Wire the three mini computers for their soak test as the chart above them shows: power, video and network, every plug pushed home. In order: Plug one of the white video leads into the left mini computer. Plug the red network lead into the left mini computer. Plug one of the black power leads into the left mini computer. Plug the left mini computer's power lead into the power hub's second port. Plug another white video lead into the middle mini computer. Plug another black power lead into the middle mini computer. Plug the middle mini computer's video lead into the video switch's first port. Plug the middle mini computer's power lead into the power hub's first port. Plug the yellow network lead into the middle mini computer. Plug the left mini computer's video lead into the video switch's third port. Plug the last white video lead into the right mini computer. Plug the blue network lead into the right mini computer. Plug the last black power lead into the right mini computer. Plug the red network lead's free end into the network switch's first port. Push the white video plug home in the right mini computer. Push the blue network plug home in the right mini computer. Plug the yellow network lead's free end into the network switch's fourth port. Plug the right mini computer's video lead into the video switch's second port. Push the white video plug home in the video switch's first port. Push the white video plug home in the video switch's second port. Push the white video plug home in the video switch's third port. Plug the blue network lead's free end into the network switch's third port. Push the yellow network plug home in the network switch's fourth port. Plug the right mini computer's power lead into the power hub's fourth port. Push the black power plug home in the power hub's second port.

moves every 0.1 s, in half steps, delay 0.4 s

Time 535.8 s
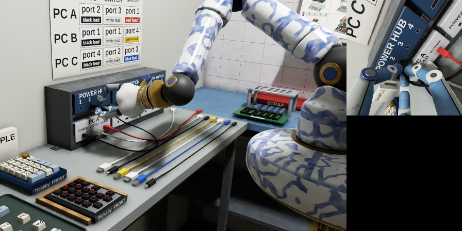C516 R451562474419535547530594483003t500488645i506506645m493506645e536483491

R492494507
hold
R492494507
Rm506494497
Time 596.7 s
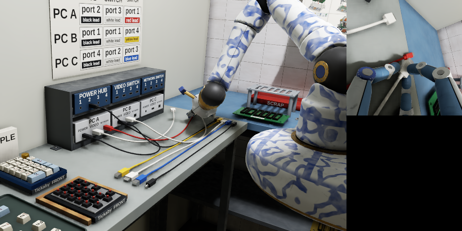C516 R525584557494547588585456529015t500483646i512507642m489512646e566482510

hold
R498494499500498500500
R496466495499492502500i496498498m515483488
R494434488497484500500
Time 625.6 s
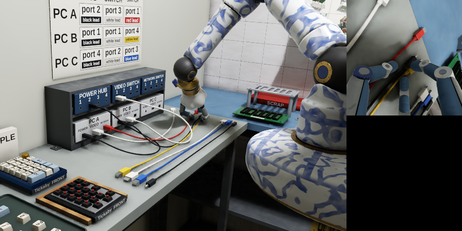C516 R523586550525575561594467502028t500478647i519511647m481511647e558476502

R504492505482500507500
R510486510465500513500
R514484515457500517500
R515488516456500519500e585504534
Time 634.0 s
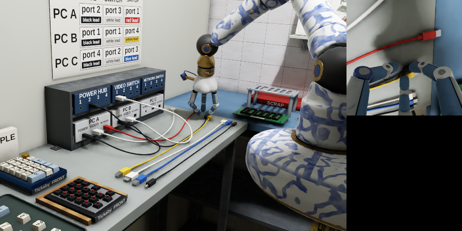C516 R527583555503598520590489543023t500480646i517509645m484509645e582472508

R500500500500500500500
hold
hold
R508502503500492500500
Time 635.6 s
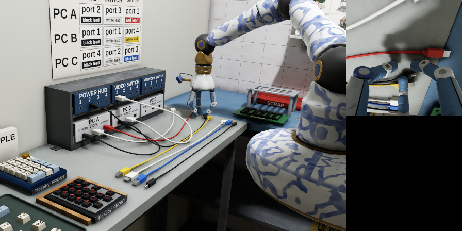C516 R526587559500600502579499561022t500478647i519510646m487506642e586487517

Rt500505500i496498500m499501503
Rm503498501
Rt500504500i496498500
Rt500504500i496498500m504498500
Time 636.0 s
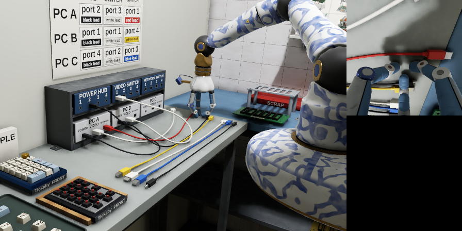C516 R526588559500600502579499561017t500484646i515509646m487508645e585488518

Rt500504500i496498500m504498500
Rt500504500i496498500m504498500
Rt500504500i496498500m504498500
Rt500504500i496498500m504498500
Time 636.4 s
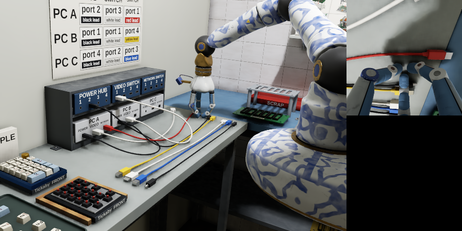C516 R526588559500600502579499561010t500488646i512507647m488506646e586488518

Ri496498500m504498500
Rt500502500i498498500m503499500
Rt500503498i495497497m505498497
Rt500504498i495497497m505497497
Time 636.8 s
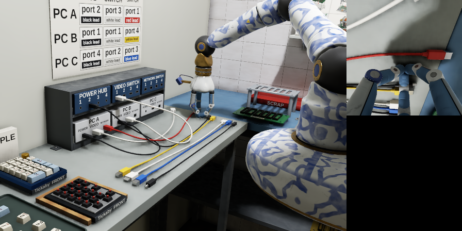C516 R526588559500600502579499561001t500493647i507505647m492504647e586488518

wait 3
Rt500499500i500500499m500500499
Rt500490500i508504500m492504500
Rt500484500i513507500m487507500
Rt500482500i514508500m486508500
Rt500484501i514508501m487508501
Rt500487501i511506501m490506501
Rt500491502m492505501
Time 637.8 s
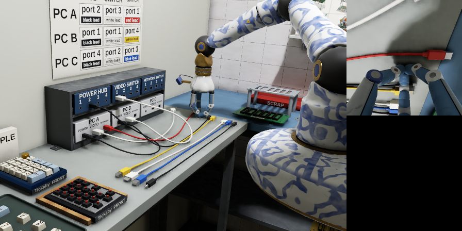C516 R526588559500600502579499561004t500491645i509505646m491505646e586488518

R500502500i504502501m496503501
R500492500t500503500i495497499m504498499
R498478499t500505500i493496499m507496499
R501466496t500506499i493496498
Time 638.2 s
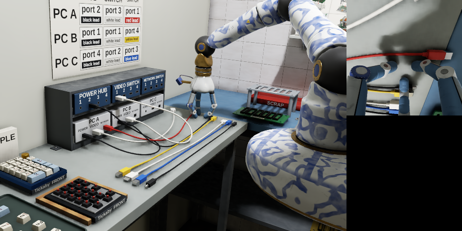C516 R526588559500600502579499561034t500475645i522513646m479512646e586488518

R505466494
R504478495t500498501i501501501m498501501
Rt500498501i503502502m497502502
hold
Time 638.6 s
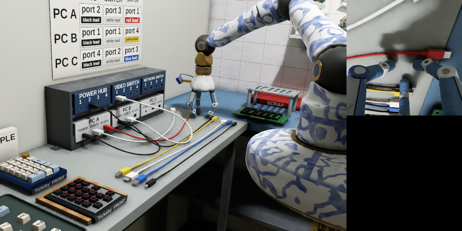C516 R526585559500600502579499561029t500476646i519511645m481511645e587485517

Rm498501501
Rt500502500i499500500m501500500
R501498496511508498500t500502499i496498498m504498498
R503498492522516497500t500501500i499499500m501499500
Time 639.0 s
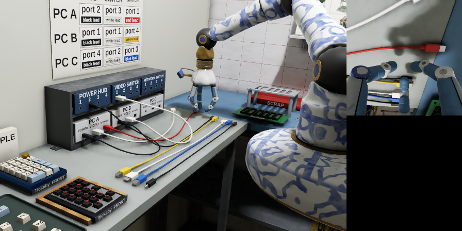C516 R527581558500600502579499561031t500476646i520511646m480512647e587484516

R504496488528520496500t500501500i497498499m503498499
R504496488528522496500t500504499i495497498m506496498
R503496490528522496500t500500501i501501501m499500501
R503498490528520496500
R503498490528520496500t500498501i504502502
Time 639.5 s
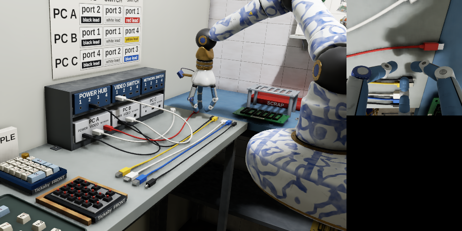C516 R527581557502599512583492555027t500478646i518510646m482511646e585477512

R503496490529522494500
R503496490529522494500m499501500
R504496488528520496500
R510494477528520496500
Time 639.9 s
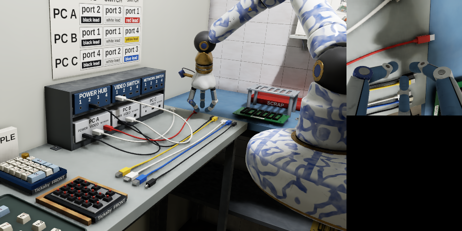C516 R528581556507595530590481539026t500478647i518511646m482510646e577470505

R515490464526522495500
R517488458529522494500
R517490460526520495500
R511492476518514496500
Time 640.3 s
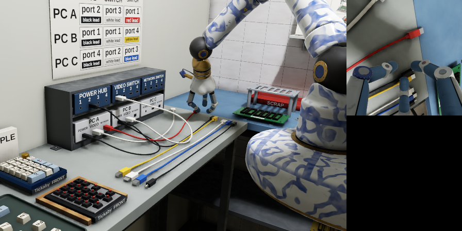C516 R529580554515588545594473522028t500478647i519511647m481511647e570467500

hold
hold
hold
R493510502
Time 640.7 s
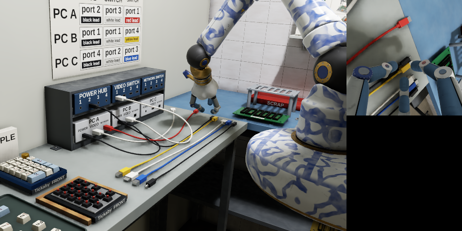C516 R533577546526576559595468501028t500478647i519511647m481511647e562464493

R488522506
R484528508500498500500
R485526506
R492524504
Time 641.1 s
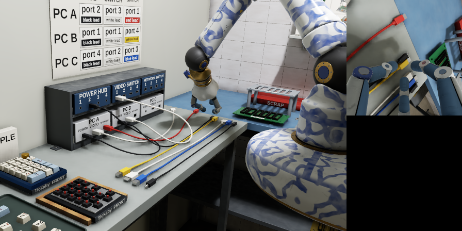C516 R533577546527575560594467498028t500478647i519511647m481511647e561465493

R498522503
R500520503
R500514500
R500506500
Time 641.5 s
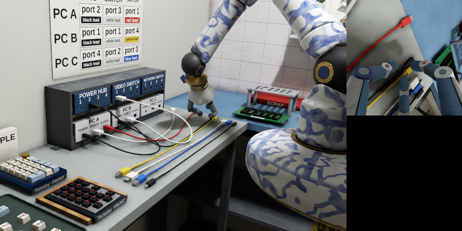C516 R530583547527575560594467499028t500478647i519511647m481511647e557470496

R500500500
R493500502
R487500508
R484500508m499499500
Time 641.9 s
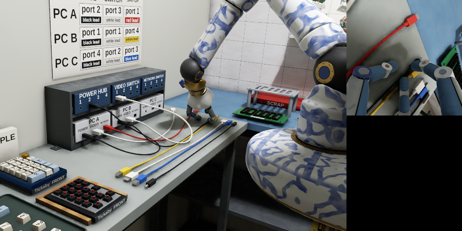C516 R530586547527575560594467499028t500478647i519511647m482511646e556471497

R482500507
R482500507m499499500
R482500507
R489500504
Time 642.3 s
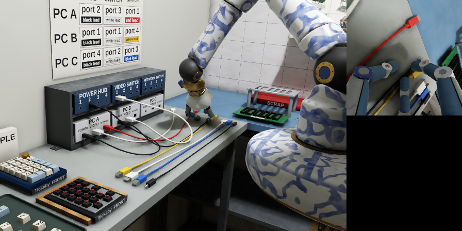C516 R528586548527575560594467499028t500478646i519511647m482512646e556472498

R498498503496500502500
R505492506481500508500
R512486511466500515500
R515484516458500519500
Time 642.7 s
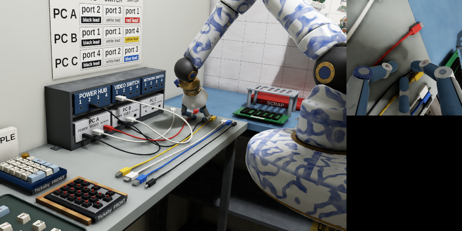C516 R524586550527575560594467499028t500479646i519511647m481511647e554474498

R517488518454500521500m500501500e589498537
R520492520454500521500e592514544
R523496522454500521500
R523498522454500521500
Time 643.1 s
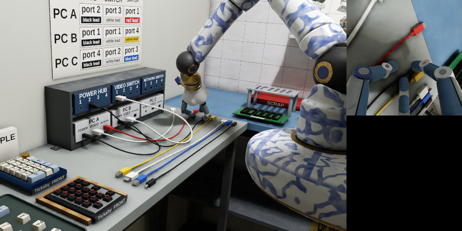C516 R526585551522585547596473504028t500478646i519511647m481510647e564471501

R522500521456500522500
R515500514471500516500
R506500505
hold
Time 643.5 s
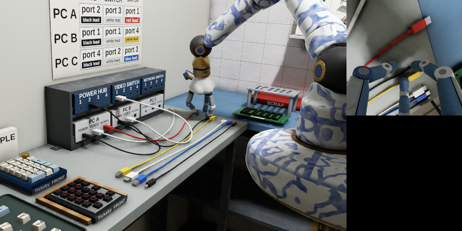C516 R529584554511597522599487510028t500478646i519511647m481511647e578473508

hold
hold
hold
R500500497510504493500
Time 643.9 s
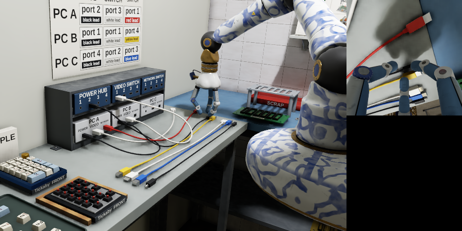C516 R531583556501600502599499511028t500478646i519511647m481511647e588480514

R496500495522506487500
R493500490529506484500
R494498491529504484500
R496498492529504484500
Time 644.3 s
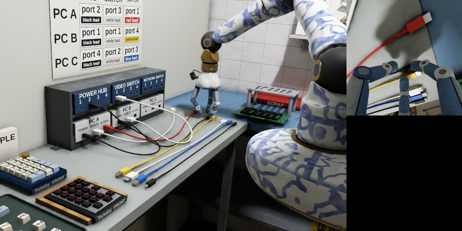C516 R531584556500600502599499511028t500478646i519511647m481511647e588480514

R494500491529506484500
R494500491529506484500
R493498492529506484500
R493498492529506484500
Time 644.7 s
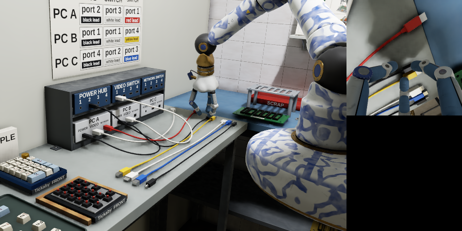C516 R531584555511598519599488506028t500478646i519511647m481511647e579474508

R493500490529506484500
R488500483529504484500
R482500477528504483500
R488506483518504489500
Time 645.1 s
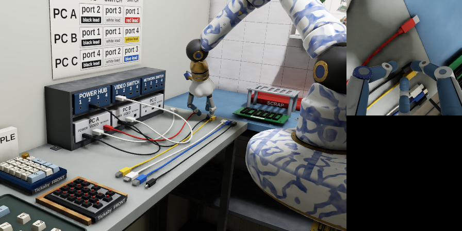C516 R530584554523589540597476497028t500478646i519511647m481511647e565471501

R495514494
R502514501
R502512501
R498506506
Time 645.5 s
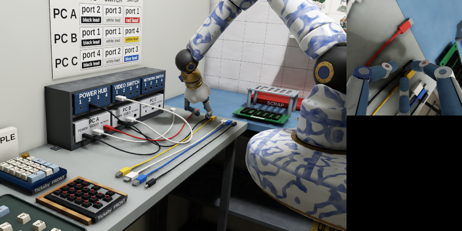C516 R528583551533578554594468489028t500478646i519511647m481511647e556472498

R498502513
R498500519
R499500522
R500498523
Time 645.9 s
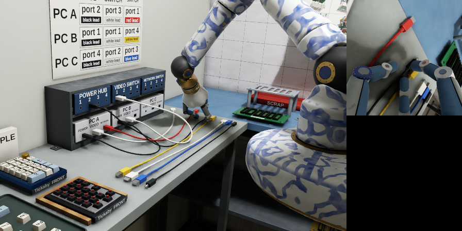C516 R527586550535575556593467487028t500478646i519511647m481511647e553475498

R500500523
R501500518
R501500516
hold
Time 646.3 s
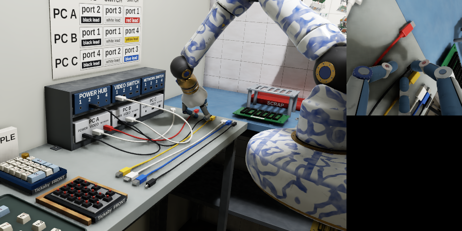C516 R527586555535575556593467487028t500478646i519511647m481511647e553476500

R500498503498500503500
R503492502484500511500
R508486503468502519500
R509484504459504524500
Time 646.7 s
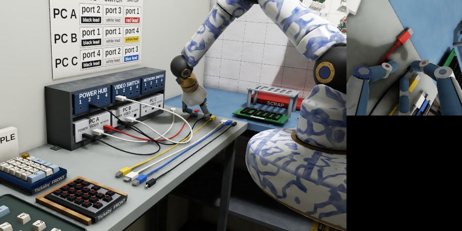C516 R527586558535575556593467487028t500478646i519511647m481511647e553477501

R509488504458504526500
R509492504460504527500
R510496503458504529500
R510498503458504529500
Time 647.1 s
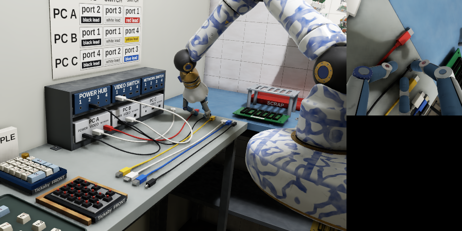C516 R528585558528585544596474490028t500478646i519511647m481511647e563474504

R509500502460504527500
R506502499474502518500
R503502500
hold
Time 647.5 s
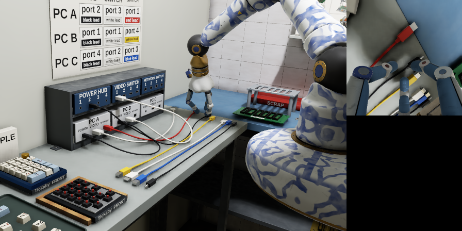C516 R529583558511598517599490493028t500478646i519511647m481511647e579477510

hold
R508500509
R515498516499498502500
R520498520499496502500
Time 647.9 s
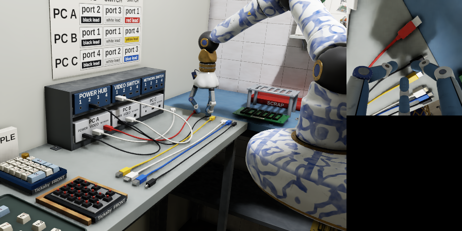C516 R530584558502600502600499493028t500478646i519511647m481511647e584480514

R518500519500496500500
R510500510
hold
hold
